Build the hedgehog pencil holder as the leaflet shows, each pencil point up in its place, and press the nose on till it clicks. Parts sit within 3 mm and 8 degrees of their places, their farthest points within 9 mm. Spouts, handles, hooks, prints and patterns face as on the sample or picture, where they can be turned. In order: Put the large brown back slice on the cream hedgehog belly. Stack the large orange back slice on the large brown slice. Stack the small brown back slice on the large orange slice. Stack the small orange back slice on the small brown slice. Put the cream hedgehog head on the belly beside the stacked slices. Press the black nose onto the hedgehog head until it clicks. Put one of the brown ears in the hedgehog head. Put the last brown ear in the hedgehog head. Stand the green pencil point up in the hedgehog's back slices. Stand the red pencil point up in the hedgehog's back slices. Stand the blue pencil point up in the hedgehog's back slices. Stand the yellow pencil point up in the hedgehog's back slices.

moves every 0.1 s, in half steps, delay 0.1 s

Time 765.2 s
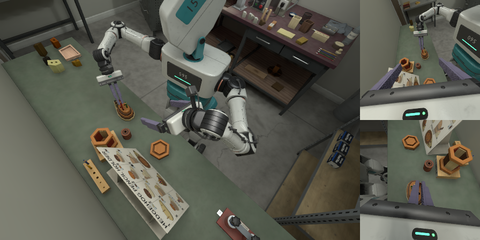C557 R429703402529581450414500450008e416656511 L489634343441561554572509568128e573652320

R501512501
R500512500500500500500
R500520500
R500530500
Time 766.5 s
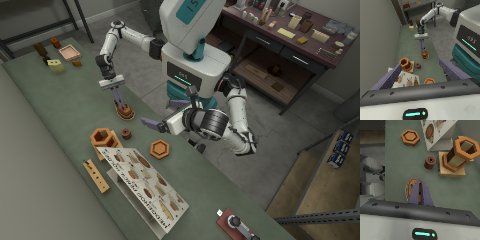C557 R429711402529582450413500450009e416656511 L489634343441561554572509568128e573652320

R500500500
hold
hold
hold
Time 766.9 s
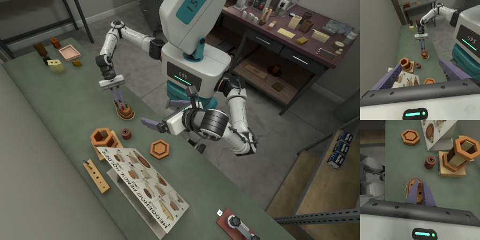C557 R430711402529582450413500450015e416656511 L489634343441561554572509568128e573652320

hold
hold
hold
hold
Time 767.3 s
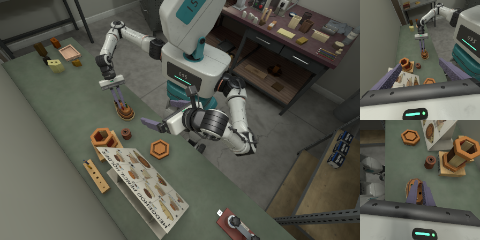C557 R429711402529582450413500450015e416656511 L489634343441561554572509568128e573652320

hold
hold
hold
hold
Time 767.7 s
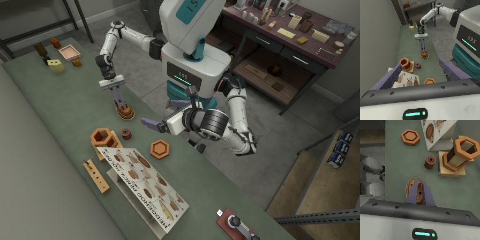C557 R429711402529582450413500450015e416656511 L489634343441561554572509568128e573652320

hold
R500478500
R499456499
R497444492
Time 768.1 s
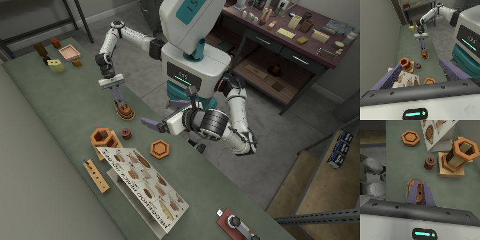C557 R429708402529582450413500450015e416656511 L489634343441561554572509568128e573652320

R492442479500502500510
R480456448500506500500
R468476420500510500500
R463484405500512500500e464462416
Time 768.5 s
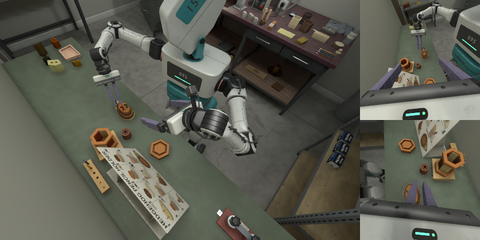C557 R426697394527582449412500453025e412654505 L489634343441561554572509568128e573652320

R462484403500512500500e469456416
R459482404499514501500e476460417
R460486405499514501500e482470417
R462486403499512501500
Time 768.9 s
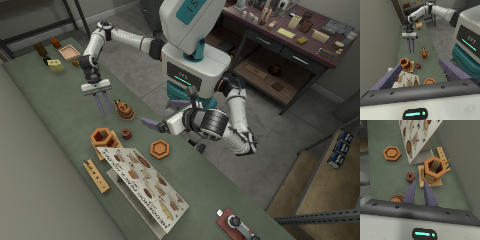C557 R418694374522582448408500461025e405645486 L489634343441561554572509568128e573652320

R462486403499512501500
R460488405497514500500
R459492404497514500500
R459498404499514501500
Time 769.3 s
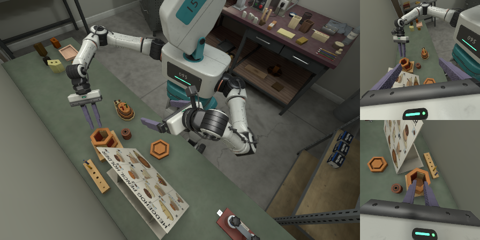C557 R409691353518582445405501470025e403640467 L489634343441561554572509569128e573652320

R460506405499514501500
R461522408499514501500
R464540413499516501500e520510415
R468560429499514501500e519520427
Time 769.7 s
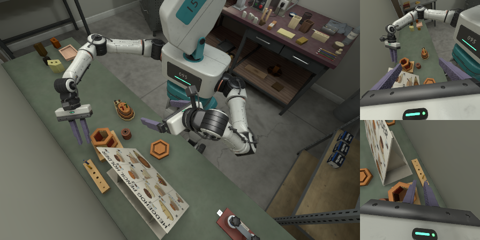C557 R401694332513582444402501479025e405640447 L489634343441561554572509569128e573652320

R474572446499512501500
R481564462499510501500
R485546475499508501500
R491524489
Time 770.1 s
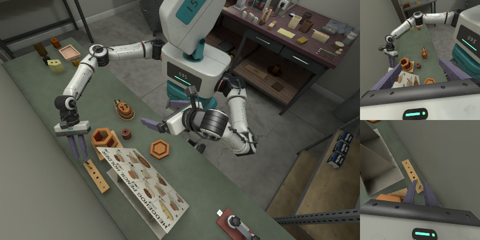C557 R397707321508582443401501487025e409646433 L488634343441561554572509569128e573652320

hold
hold
hold
R499516501
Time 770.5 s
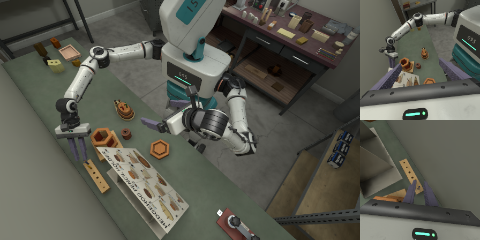C557 R396709321507582443401500488025e409647432 L489634343441561554572509568128e573652320

R499534501
R499544501501502501500
R499542501
R500534500500500500500
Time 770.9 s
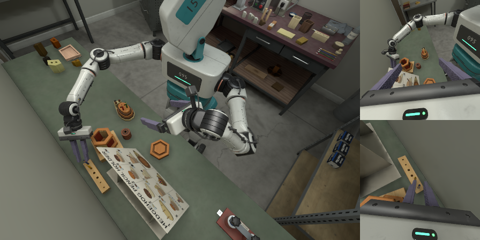C557 R396716321506582443401500489025e409650432 L489634343441561554572509568128e573652320

R500522500
R500512500
hold
hold
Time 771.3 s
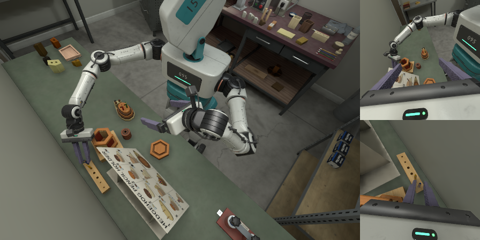C557 R396720321506582443401500489025e409653431 L489634343441561554572509568128e573652320

R500498500500500500475
hold
hold
hold
hold
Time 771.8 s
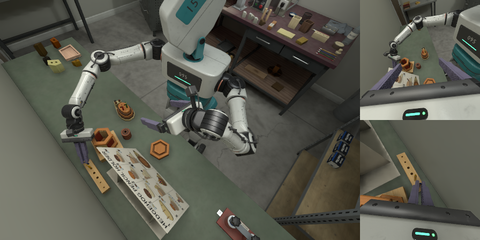C557 R396720321506582443401500489008e409653431 L489634343441561554572509568128e573652320

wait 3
R500482500
R499460501
R497446506
R495444514500498500500
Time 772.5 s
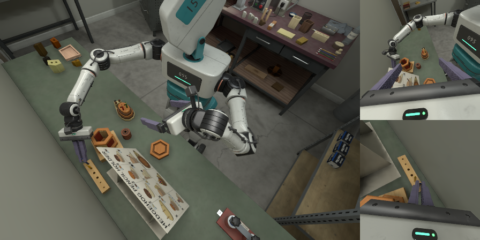C557 R396714321506582443401500489008e409651432 L489634343441561554572509568128e573652320

R481448543500494500500
R472454573500490500500
R472462594500488500500
R479470601501488499500e479484593
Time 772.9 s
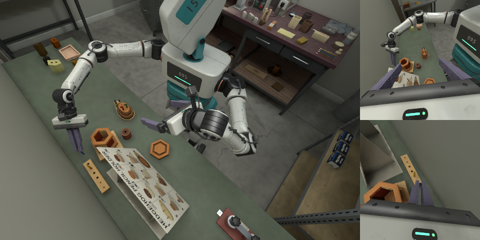C557 R391703333508582443401499484008e406646441 L489634343441561554572509568128e573652320

R494478602501488499500e484490598
R510486606501486499500
R520492607501486499500
R526494607501486499500
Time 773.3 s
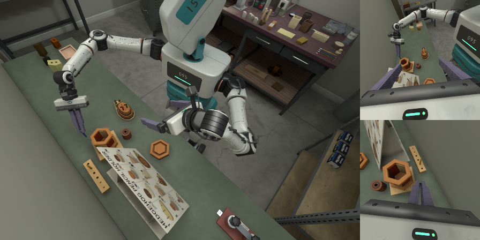C557 R391699355514582444403499475008e402644463 L489634343441560554572509568128e573652320

R533498605501488499500
R537500604501488499500
R541500602501486499500
R545502601501486499500
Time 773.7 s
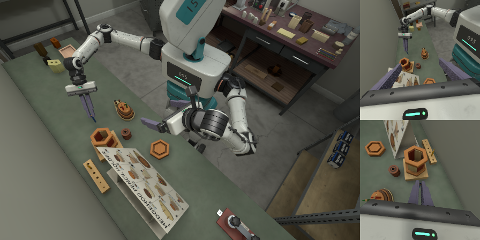C557 R398698378518582445406499467008e404648485 L489634343441560554572509568128e573652320

R552502596501488499500
R559502592501486499500
R569502584501486499500
R580502575501486499500
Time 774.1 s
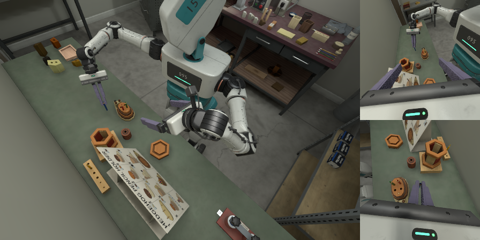C557 R410698399524582447409499458008e412654504 L489634343441560554572509568128e573652320

R585502561503488497500e540526551
R581506549503490497500
R555518530501492499500
R527528515
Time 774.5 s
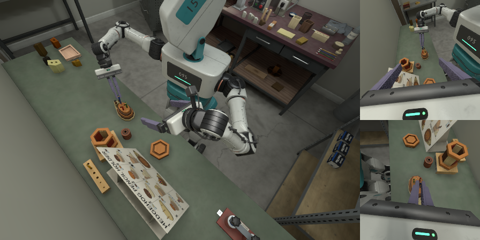C557 R427699411528582450413499451008e420659517 L489634343441561554572509568128e573652320

R510520504
hold
hold
hold
R500504500
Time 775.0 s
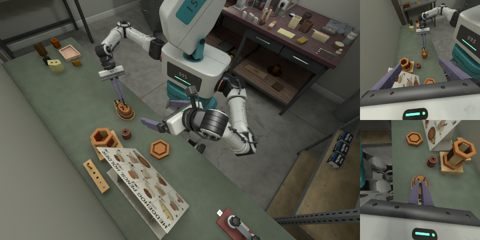C557 R429703412529582450413500450008e422660519 L489634343441561554572509568128e573652320

R500508500
R500512500
R500514500501500501500
R500522500
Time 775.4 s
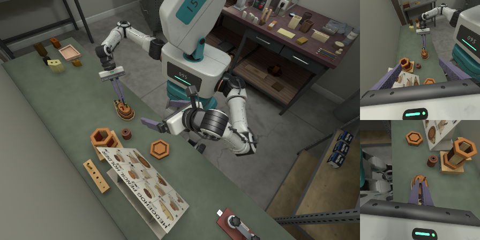C557 R429704412529582450413500450008e422660519 L489634343441561554572509568128e573652320

R500528500
R500526500
R500520500
R500512500
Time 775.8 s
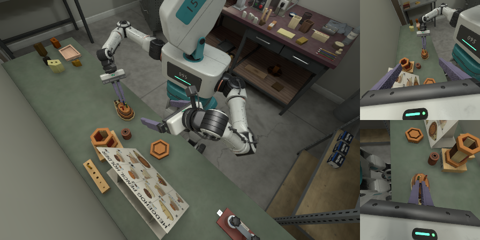C557 R429709412528582451413500450008e423660519 L489634343441561554572509568128e573652320

hold
hold
R500500500500500500510
R500500500500500500507
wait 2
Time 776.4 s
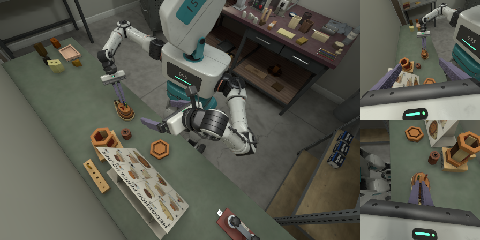C557 R429711412528582450413500450008e423660519 L489634343441561554572509568128e573652320

hold
hold
hold
hold
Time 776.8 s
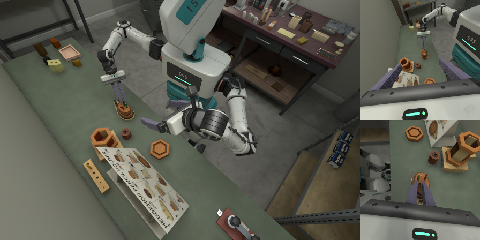C557 R429711412528582450413500450015e423660519 L489634343441561554572509568128e573652320

hold
hold
hold
hold
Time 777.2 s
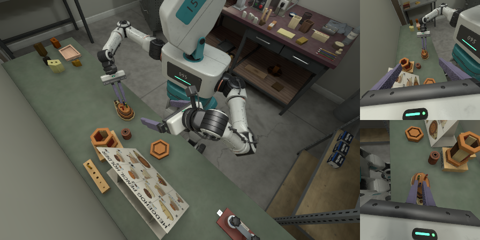C557 R429711412528582450413500450015e423660519 L489634343441561554572509568128e573652320

hold
hold
hold
hold
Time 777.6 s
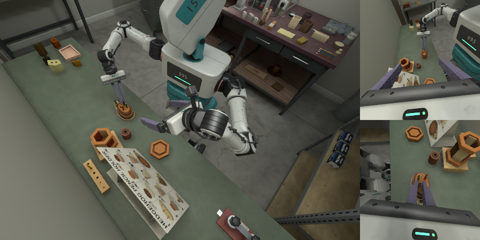C557 R429711412528582450413500450015e423660519 L489634343441561554572509568128e573652320

hold
R500480500
R500456500
R498442490
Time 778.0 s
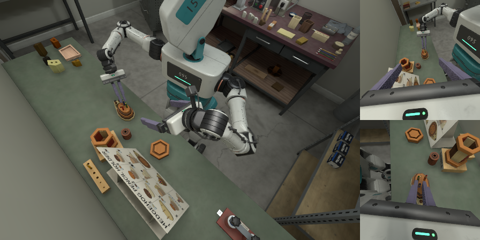C557 R429708412528582450413500450015e423660519 L489634343441561554572509568128e573652320

R495442476500502500510
R486458445500506500500
R476478414500508500500
R472486399500510500500
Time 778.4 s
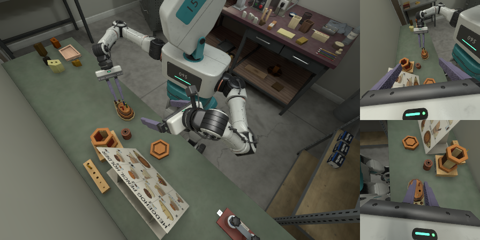C557 R427697403527582450412499453025e417657513 L489634343441561554572509568128e573652320

R472488399499510499500
R472486399499510499500e463464411
R472486399499510501500e471462412
R472486399499510501500e478466410
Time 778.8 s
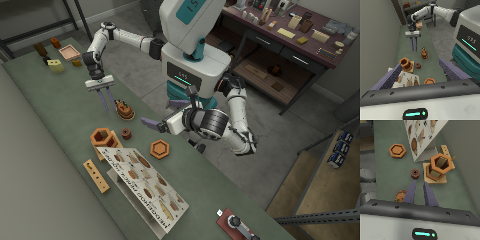C557 R421694381524582448409501459025e406649493 L489634343441561554572509568128e573652320

R472488399499510501500e485470411
R470488400499510501500e490476408
R470488400499510501500e496482408
R470490398497512500500e502484408
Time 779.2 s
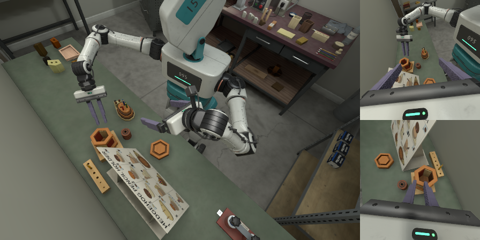C557 R415691359520582447406500465025e403643473 L489634343441561554572509569128e573652320

R470494398497512500500
R469502399499512501500
R469510399499512501500
R470526403499512501500
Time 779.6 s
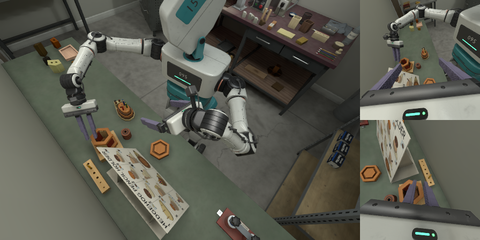C557 R409691337516582445404501473025e404640452 L489634343441561554572509569128e573652320

R472542410499512501500
R474560426499510501500
R478572441499510501500
R483564457497508503500
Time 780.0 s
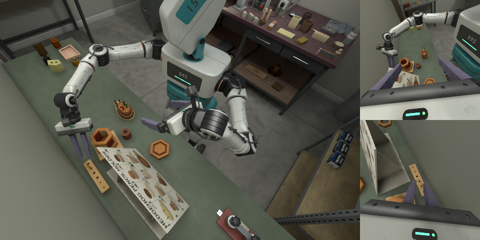C557 R404701319513582444402501480025e410644432 L489634343441561554572509569128e573652320

R486546471497506503500
R491524486
hold
hold
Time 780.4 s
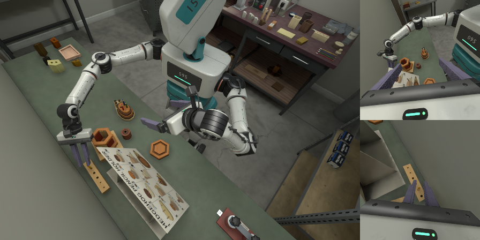C557 R402709314510581443401500483025e413650425 L489634343441561554572509568128e573652320

hold
R497516503503500500500
R497534503
R499544501
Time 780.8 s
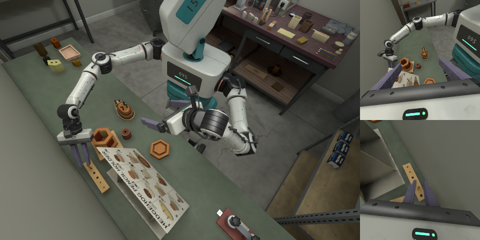C557 R401711314510582444401500483025e413650425 L489634343441561554572509568128e573652320

R499542499
R500532500
R500524500
hold
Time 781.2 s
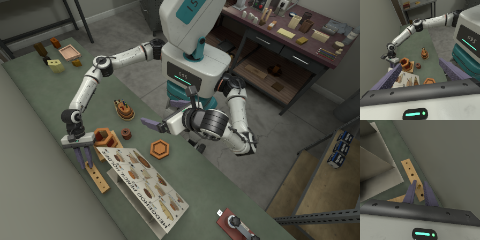C557 R401719314510582444401500483025e413655424 L489634343441561554572509568128e573652320

R500504500
hold
R500500500500502500475
hold
hold
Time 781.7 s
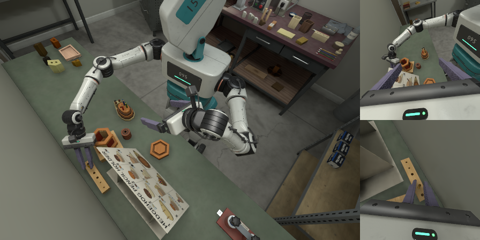C557 R401720314510582444401500484025e413656424 L489634343441561554572509568128e573652320

hold
hold
hold
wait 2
R500480500
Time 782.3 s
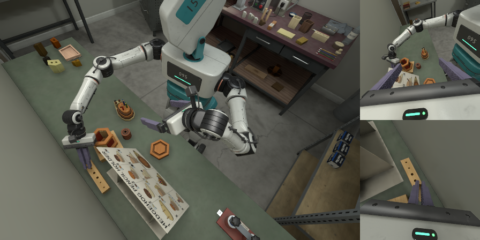C557 R401720314509582444401500484008e413655424 L489634343441561554572509568128e573652320

R500460500
R499446504
R493440513500498500500e493466516
R477440539500494500500e483462539
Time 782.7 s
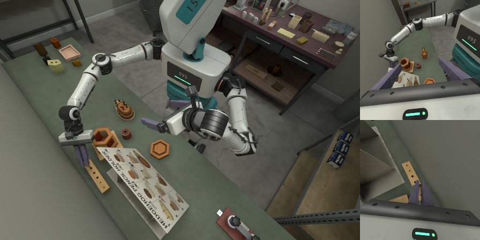C557 R401711315509582444401500484008e413652425 L489634343441561554572509568128e573652320

R465444566500490500500e471474560
R464448585500490500500e465482575
R469454591501490499500e470486582
R482466598501488499500e474486591
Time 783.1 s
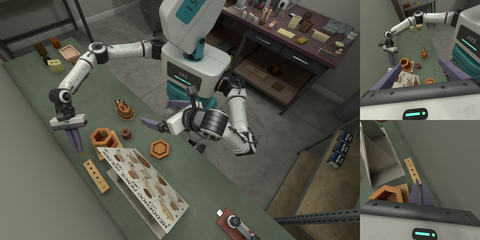C557 R394699330512582444402499478008e407646437 L488634343441561554572509568128e573652320

R495476605501488499500e477492597
R507484609501488499500
R514490607501488499500
R522496608501488499500
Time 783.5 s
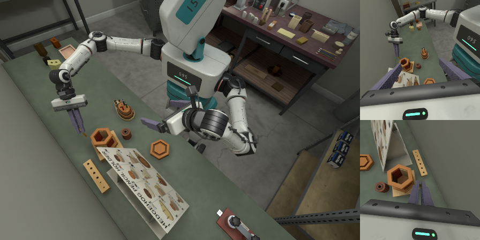C557 R394694352517582445405499470008e402644459 L489634343441561554572509568128e573652320

R526498607501490499500
R530500605501490499500
R534504604501488499500
R541506602501488499500
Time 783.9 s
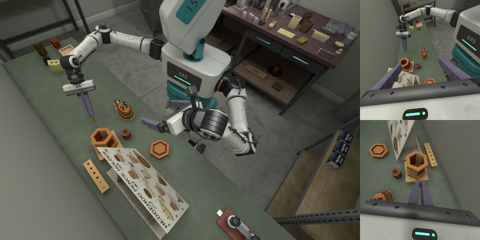C557 R399694376521582447407499463008e403647481 L489634343441560554572509568128e573652320

R550508599501488499500
R562512592501488499500
R573516580501488499500
R578518566501490499500
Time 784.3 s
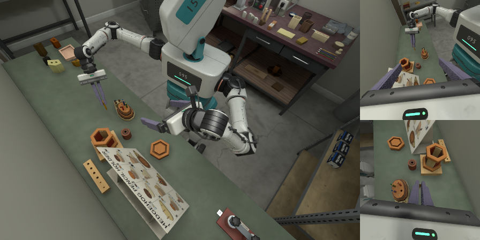C557 R411696396525582448411499455008e410653501 L489634343441561554572509568128e573652320

R575522554501490499500
R551528534
R524532515501496499500
R507522504
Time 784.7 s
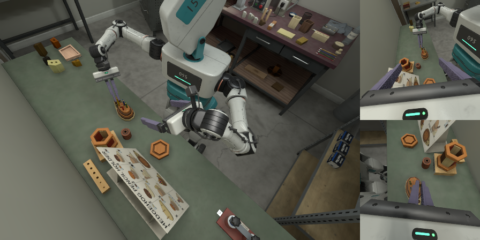C557 R425701406528582450413500451008e417656513 L489634343441561554572509568128e573652320

hold
hold
hold
R500506500e501506499
R503510500e504508501
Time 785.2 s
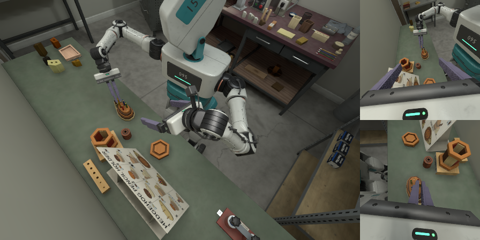C557 R425703406529582451413500450008e417656513 L489634343441561554572509568128e573652320

R503510500499502501500
R500512500
R500522500
R500528500
